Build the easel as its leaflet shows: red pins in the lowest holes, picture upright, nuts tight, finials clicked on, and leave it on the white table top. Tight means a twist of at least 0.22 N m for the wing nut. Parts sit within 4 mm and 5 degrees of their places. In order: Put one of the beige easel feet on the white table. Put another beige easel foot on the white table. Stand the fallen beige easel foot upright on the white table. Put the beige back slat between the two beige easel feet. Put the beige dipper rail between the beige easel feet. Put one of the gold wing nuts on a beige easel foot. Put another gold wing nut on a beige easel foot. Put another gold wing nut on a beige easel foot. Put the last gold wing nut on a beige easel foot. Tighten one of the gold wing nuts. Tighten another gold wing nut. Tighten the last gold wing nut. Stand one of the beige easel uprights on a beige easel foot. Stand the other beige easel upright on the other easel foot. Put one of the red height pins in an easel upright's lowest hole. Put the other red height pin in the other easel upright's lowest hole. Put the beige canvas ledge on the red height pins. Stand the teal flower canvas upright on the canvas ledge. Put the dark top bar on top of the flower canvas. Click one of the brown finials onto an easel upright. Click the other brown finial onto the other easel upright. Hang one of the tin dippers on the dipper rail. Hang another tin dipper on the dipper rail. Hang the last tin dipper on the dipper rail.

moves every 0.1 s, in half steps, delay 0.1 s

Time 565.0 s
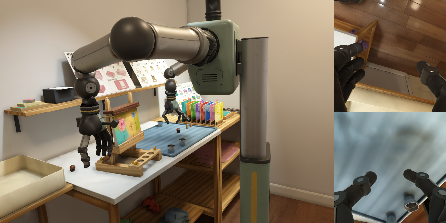C512 R504607678499600499600501510040t500470645i523603629m500528647r477602629e568495678 L436576457499600500467500405079t500549645i523453647m500453647r477453647e483487404

R536522601502454501500
R527530576502464501500
R520536553503476500500
R511536528503486500500
R506528512
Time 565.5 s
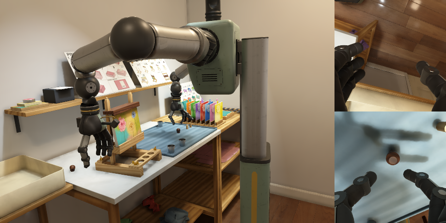C512 R511616700500600499591501542040t500470645i523603629m500528647r477602629e566498678 L436576457499600500467500405079t500549645i523453647m500453647r477453647e483487404

R502514501
hold
hold
hold
hold
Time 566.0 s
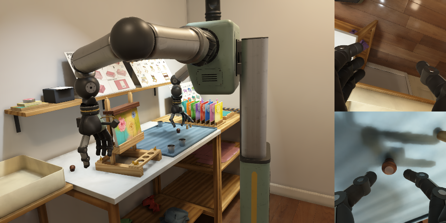C512 R512619701500600500590500543040t500470645i523603629m500528647r477602629e565498678 L436576457499600500467500405079t500549645i523453647m500453647r477453647e483487404

hold
hold
R500498497
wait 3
R500516497500498500500
R500534497
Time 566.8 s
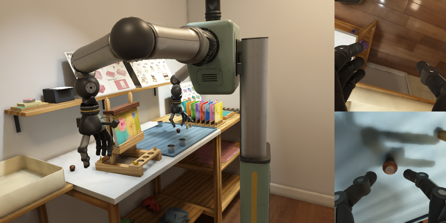C512 R511620700500600500590501543040t500470645i523603629m500528647r477602629e564499678 L436576457499600500467500405079t500549645i523453647m500453647r477453647e483487404

R501536498500498500500
R501528498
R501514498
hold
hold
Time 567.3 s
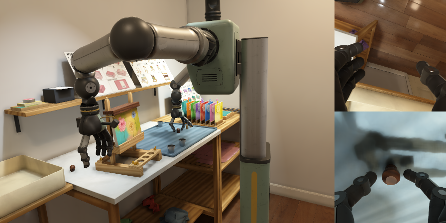C512 R511627700500600499590500544040t500470645i523603629m500528647r477602629e560502677 L436576457499600500467500405079t500549645i523453647m500453647r477453647e483487404

Rt500501500m500498500
Rt500505500m500495500
Rm500495500
Rt500505500m500495500
Rt500505500m500495500
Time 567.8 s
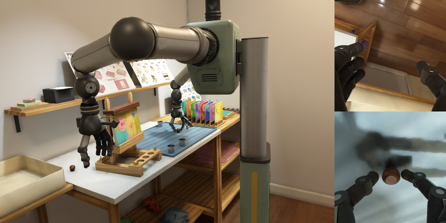C512 R511627700500600500590501544031t500474645i523603629m500523647r477602629e560502677 L436576457499600500467500405079t500549645i523453647m500453647r477453647e483487404

Rt500504500m500495500
Rt500504500m500495500
Rt500501500m500498499
Rt500511496i500497502m500481492r500497503
Rt500523490i500494505m500466482r500495504
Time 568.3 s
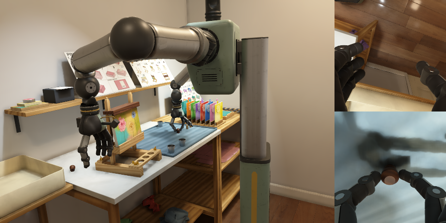C512 R511627700500600500590501544025t500477645i523603629m500520647r477602629e560502677 L436576457499600500467500405079t500549645i523453647m500453647r477453647e483487404

Rt500530485i500494505m500458474r500494505
Ri500494505r500494505
R503494500i500494505m500458474r500494505
R503476500i500493505r500493505
R501452498i500493504r500493504
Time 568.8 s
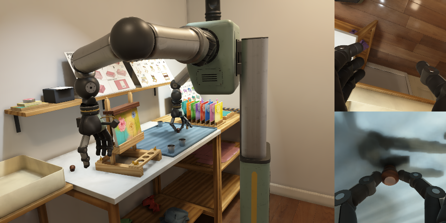C512 R511625700500600500590501544021t500479644i523593637m500518646r477593637e561501677 L436576457499600500467500405079t500549645i523453647m500453647r477453647e483487404

R499428492499504502500i500494504r500493504
R493412482499510502500i500493504r500493504
R482404464498520499500i500493504r500493504
R472400444500530497500i500495502r500493504
R467400435501536498500i500496502r500494503
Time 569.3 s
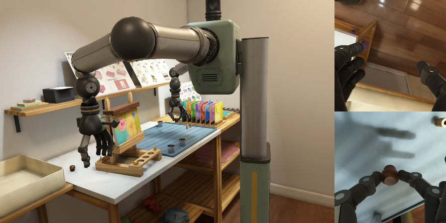C512 R507601693499600499595501531021t500479644i523582643m500518646r477582643e571494678 L436576457499600500467500405079t500549645i523453647m500453647r477453647e483487404

R465400433500540500500i500496502
R467398435498540499500
R470402437498536499500
R473416447498530499500
R478434456498526499500e474466501 Le499498502
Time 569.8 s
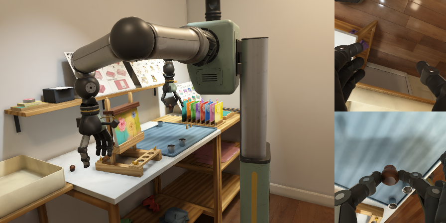C512 R499575677499600500600501497021t500479644i523579645m500518646r477579645e571490678 L436576457499600500467500405079t500549645i523453647m500453647r477453647e483487404

R480442460498522499500e476452499
R475432453500526500500e466438495
R472420441498534499500e462428491
R463410429500542500500e451422485
R458414417500548500500e446424482
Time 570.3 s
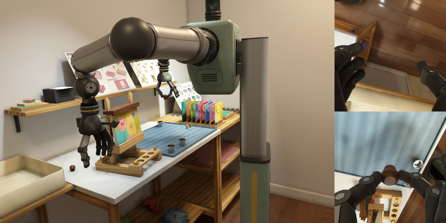C512 R492558664499600500596501472021t500479644i523578645m500518646r477578645e565477677 L436576457499600500467500405079t500549645i523453647m500453647r477453647e483488404

R455424410498550499500e438422473
R454426409497552500500e436414461
R454428409499554502500e438412453
R454428409500554500500e438414445
R452430408500554500500e438426443
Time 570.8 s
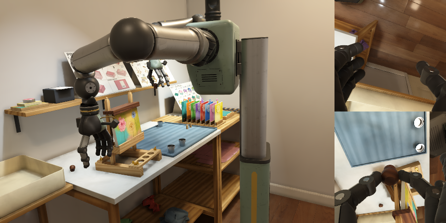C512 R478535638499600501568501427021t500479644i523578645m500518646r477578645e546450665 L436576457499600500467500405079t500549645i523453647m500453647r477453647e483488404

R452434405497554500500e442434438
R450440404497556500500e443438433
R450446401499558502500e437452431
R448452400499560502500e436462429
R448454400499560502500e441462419
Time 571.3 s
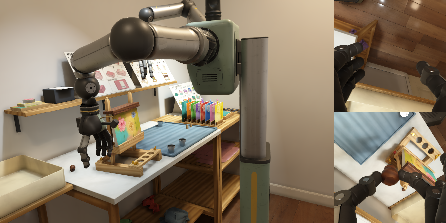C512 R464520610500600501521501402021t500479644i523578645m500518646r477578645e530434646 L436576457499600500467500405079t500549645i523453647m500453647r477453647e483488404

R448456400499560502500e440470417
R449462396499562502500e440476414
R449482396499562502500e438486410
R446504396499562502500e430506414
R445522398499562502500e422526421
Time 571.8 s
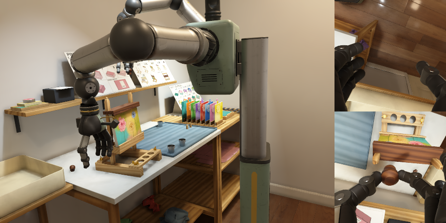C512 R450513584500600502470502405021t500479644i523578645m500518646r477578645e517428627 L436576457499600500467500405079t500549645i523453647m500453647r477453647e483488404

R446528399499562502500e426532419
R447532404499560502500e438530410
R447538412499554502500e446534409
R453542434499542502500e452542428
R458548466499528502500e460546454
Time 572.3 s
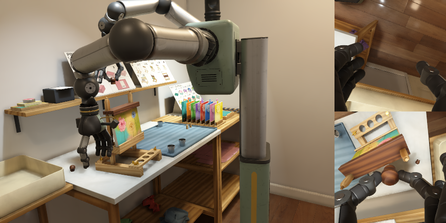C512 R433524556501600502423501437021t500479644i523578645m500518646r477578645e496438599 L436576457499600500467500405079t500549645i523453647m500453647r477453647e483488404

R466546495499514502500
R480534507
R491520508
hold
R504498501500500503500
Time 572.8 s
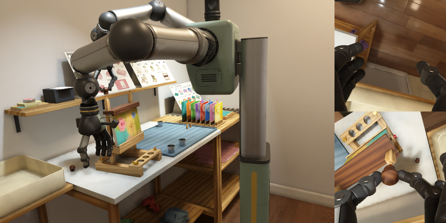C512 R427532556500600501419501442021t500479644i523578645m500518646r477578645e492444596 L436576457499600500467500406079t500549645i523453647m500453647r477453647e483488404

hold
hold
R503502502
R503506502499500502500
R506508499
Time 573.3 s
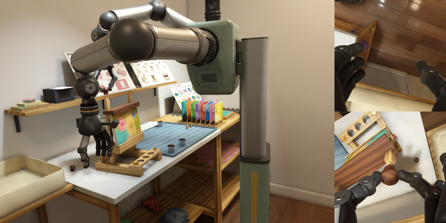C512 R428532555499600501419500442021t500479644i523578645m500518646r477578645e492444596 L436576457499600500467500405079t500549645i523453647m500453647r477453647e483488404

R506508499499500502500
R507510498499500502500
R506510499500500503500
R503510502
R503510502
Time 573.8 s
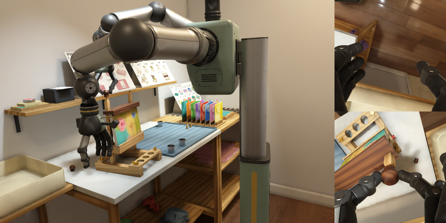C512 R428535555497600501419498442021t500479644i523578645m500518646r477578645e491446598 L436576457499600500467500405079t500549645i523453647m500453647r477453647e483488404

R502510501
R502510501
R503510502
R502510504
R500514503
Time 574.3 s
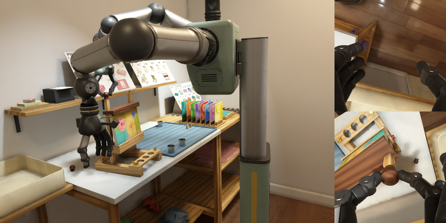C512 R428537555497600501419498442020t500480643i523578645m500518646r477578645e490447599 L436576457499600500467500405079t500549645i523453647m500453647r477453647e483488404

R499518504
R499518504
hold
hold
hold
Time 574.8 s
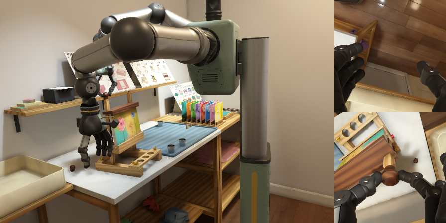C512 R427538555497600500419498442020t500480643i523578645m500518646r477578645e490448598 L436576457499600500467500405079t500549645i523453647m500453647r477453647e483487404

R503520502
R503524502
R502528501
R502532501500500497500
R502536501
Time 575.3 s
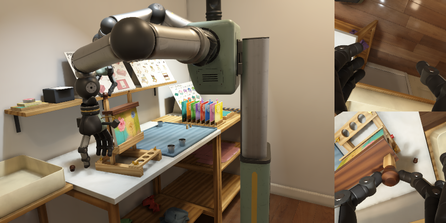C512 R427538555496600500419497442020t500480643i523578645m500518645r477578645e490448598 L437576457499600500467500405079t500549645i523453647m500453647r477453647e483487404

R502542501
R502544501
R500534500
Ri500499500m500464479r500499500
hold
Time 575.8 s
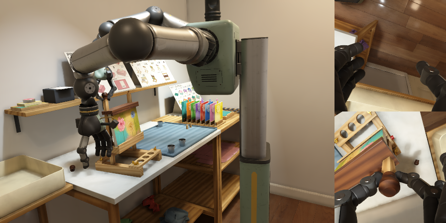C512 R426543555498600500419498442013t500482642i523578645m500513643r477578645e488451598 L436576457499600500467500405079t500549645i523453647m500453647r477453647e483488404

hold
hold
hold
R502500501500500500500
hold
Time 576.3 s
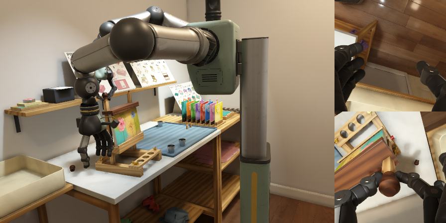C512 R426543555498600500419498442013t500482642i523577645m500513644r477577645e488451598 L436576457499600500467500405079t500549645i523453647m500453647r477453647e483488404

hold
hold
hold
R503498502
hold
hold
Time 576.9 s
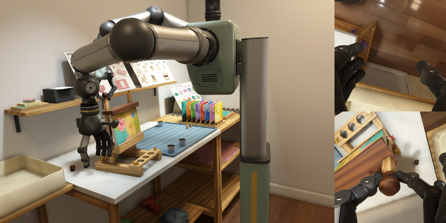C512 R426542555498600500419498442014t500482642i523577645m500513644r477577645e488451599 L436576457499600500467500405079t500549645i523453647m500453647r477453647e483488404

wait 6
Rt500514494m500480491
Rt500500501m500499500
Rt500499500m500500501
Rm500501500
Rt500500499
Rt500499499i500502499m500501499r500502499
Rt500495500i500503499m500505500r500503499
Rt500489501i500513493m500513501r500514493
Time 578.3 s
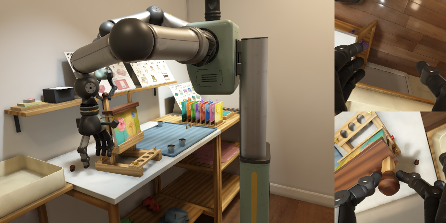C512 R426542555498600500419498442020t500479643i523578645m500516645r477578645e488451598 L436576457499600500467500405079t500549645i523453647m500453647r477453647e483488404

Rt500487502i500516491r500517491
Rt500491502i500515490r500515490
Rt500497501i500512491m500504501r500510492
Rt500501501i500509493r500508494
R503488502t500502500r500506495
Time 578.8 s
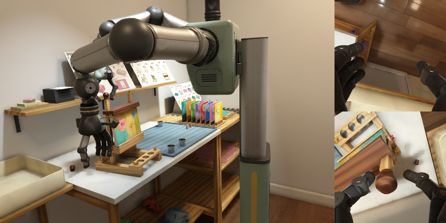C512 R426543555498600500419498442043t500467645i523596634m500528646r477596634e488451598 L436576457499600500467500405079t500549645i523453647m500453647r477453647e483488404

R505474504
R513450513500496500500i500501499
R527426531501490498500
R538410549501484498500
R548406559500480500500e554438538
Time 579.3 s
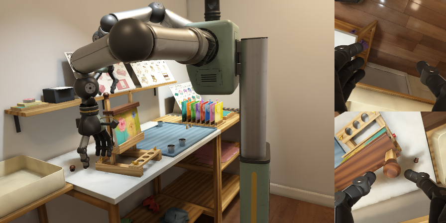C512 R429530559498600501422499438043t500469645i523602629m500529646r477602629e495441603 L436576457499600500467500405079t500549645i523453647m500453647r477453647e483488404

R551406564500478500500e561438539
R550404566501476498500e563442533
R550408566500476497500e565446527
R553414568500474497500e573446523
R560444576501472498500e572458537
